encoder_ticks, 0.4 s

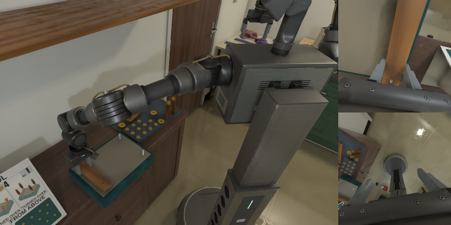R joints 159 8 -123 113 -40 55 -160, 380 -70 581, 0 0 -100, 0 -100 0, 110. L joints 95 120 -131 73 -54 8 -88, 2 772 110, 0 0 -100, -70 71 0, 43. Torso joints 876. Base. Camera -652 525 970, 76 -14 -64, -14 -99 6
3862,2141,650,3336,1592,2676,229,110,3124,3409,558,2882,1437,2136,1044,43,876,0,0,2048

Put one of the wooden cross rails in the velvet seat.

3862,2142,650,3336,1592,2676,229,110,3169,3396,490,2852,1467,2141,1042,33,876,0,0,2048
